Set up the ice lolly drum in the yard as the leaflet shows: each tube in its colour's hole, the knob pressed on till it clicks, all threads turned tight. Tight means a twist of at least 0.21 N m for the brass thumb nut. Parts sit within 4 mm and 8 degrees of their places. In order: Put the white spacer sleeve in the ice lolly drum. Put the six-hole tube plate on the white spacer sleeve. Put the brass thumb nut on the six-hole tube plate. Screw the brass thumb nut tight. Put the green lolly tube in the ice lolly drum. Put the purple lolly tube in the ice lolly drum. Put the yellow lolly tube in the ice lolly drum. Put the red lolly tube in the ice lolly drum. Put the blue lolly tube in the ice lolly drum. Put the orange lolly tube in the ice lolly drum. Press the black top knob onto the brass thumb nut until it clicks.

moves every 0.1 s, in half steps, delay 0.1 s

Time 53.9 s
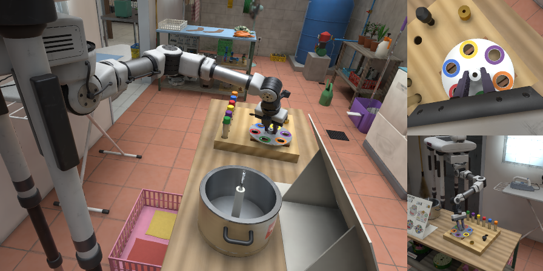C532 R578627470529588536578499438025e475563473

R501396498500518500500
R501386498500522500500
R501386498500524500500
R499388488500526500500
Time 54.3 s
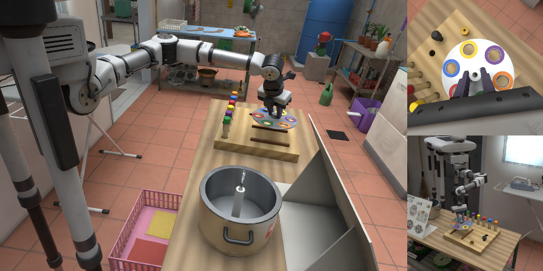C532 R579607470533588533570500429025e472554474

R494390479500528500500
R484400461500532500500
R477414444499536498500
R470432427499538498500
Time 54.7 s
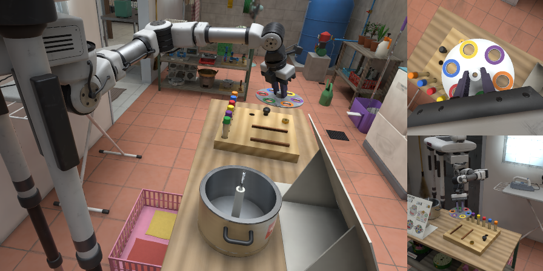C532 R577585466539588526555500416025e468544475

R466448414500538500500
R461464405500536500500
R458476400500536500500
R455486397500536500500
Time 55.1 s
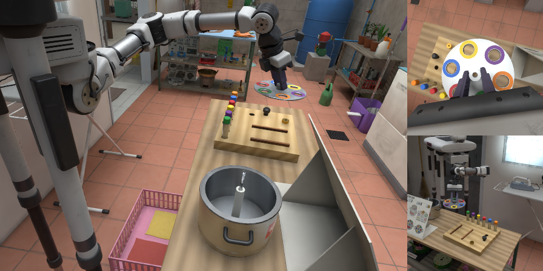C532 R570574449545588514530500405025e462539476

R454492393500536500500
R454498393498534501500
R454500393498534501500e506510500
R454498393500536500500
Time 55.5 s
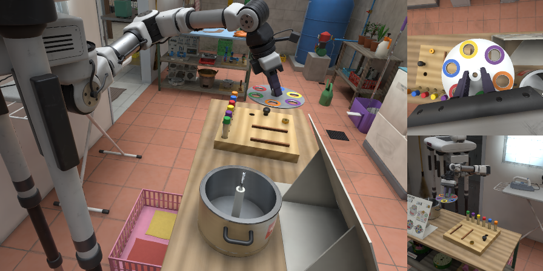C532 R560572427548588503505500400025e460538477

R452498393500536500500
R452498393498534501500
R452498393498534501500
R454498393500534500500
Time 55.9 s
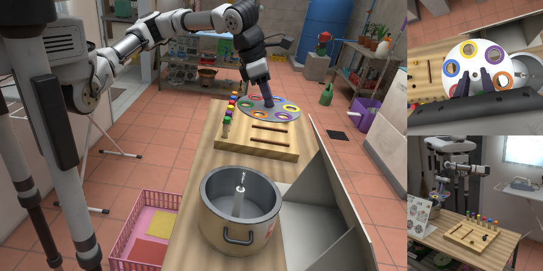C532 R550571406547588491480500402025e462539476

R452500393500536500500
R452504395500536500500
R454512401498534501500e545510476
R459530412498532501500
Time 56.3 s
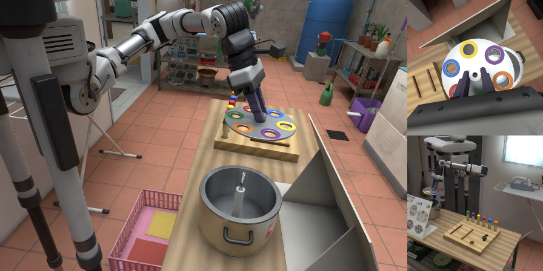C532 R539572384543588480456501410025e469538472

R465548425500530500500
R474566447500526500500
R483572465500522500500
R491566484500514500500
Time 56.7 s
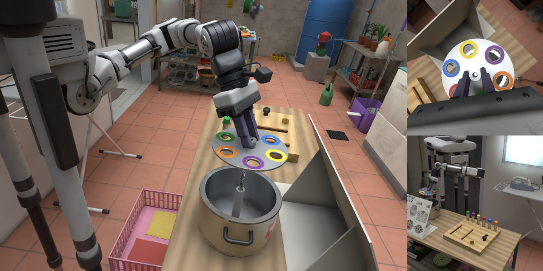C532 R532581368537588471438501422025e477543468

R496552493500508500500
R499530498500504500500
hold
hold
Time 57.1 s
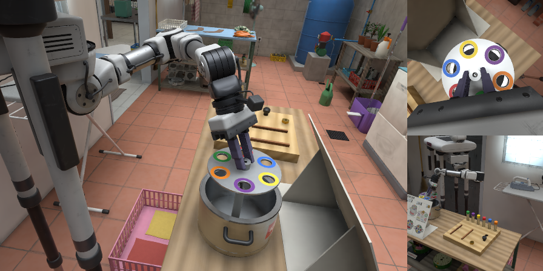C532 R530592366535588468432500427025e479549469

hold
hold
R500506500
R502518499
R502534499
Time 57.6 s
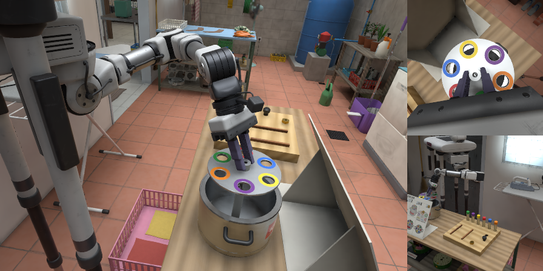C532 R531593366535588468432501427025e479549469

R501546502
R501550502
R500546500
R500536500
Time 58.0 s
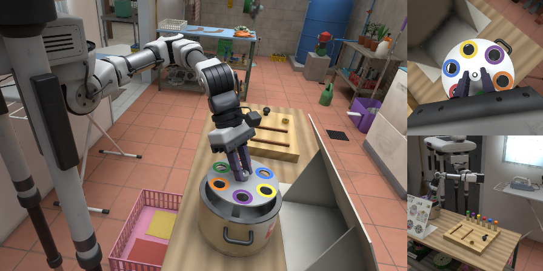C532 R531602366535588468432500427025e479554469

R498526501
R498514501
hold
R500498500
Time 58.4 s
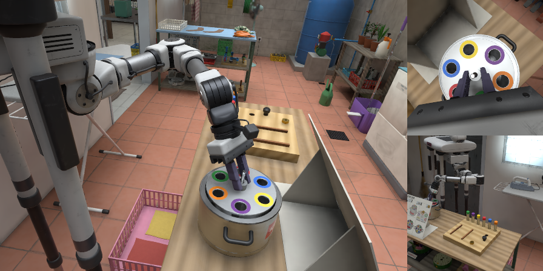C532 R531608366535588468432500427025e479557469

hold
R500500500500500500518
hold
hold
hold
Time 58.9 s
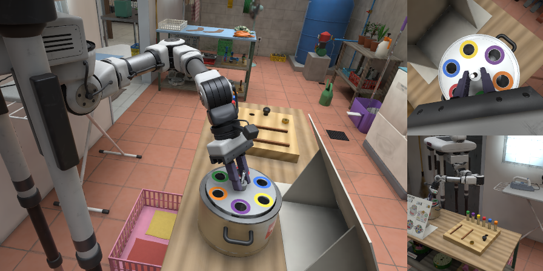C532 R531608365535588468432500427029e479557470

hold
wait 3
R499476502
R497448503
R497422503500498500500
